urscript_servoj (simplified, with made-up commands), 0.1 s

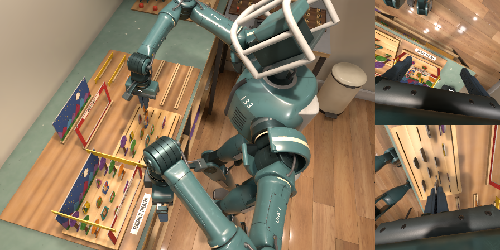R joints 111 27 -110 98 -72 78 -10, 456 -92 181, 0 0 -100, 97 -25 0, 2. L joints 123 71 -92 114 -67 112 -133, 350 327 327, 0 0 -100, 0 100 0, 110. Torso joints 375. Base. Camera 314 617 1046, -2 -58 -81, -100 -1 4
right: servoj([1.9385, 0.4709, -1.9185, 1.7093, -1.2622, 1.3646, -0.1667])
right: rq_move(250)
left: servoj([2.1514, 1.2412, -1.6012, 1.9885, -1.1686, 1.9597, -2.3159])
left: rq_move(0)
set_torso([0.375])
set_base([0.000, 0.000, 0.0000])

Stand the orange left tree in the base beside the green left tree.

right: servoj([1.9101, 0.3201, -1.8841, 1.6046, -1.2477, 1.3652, -0.1147])
right: rq_move(254)
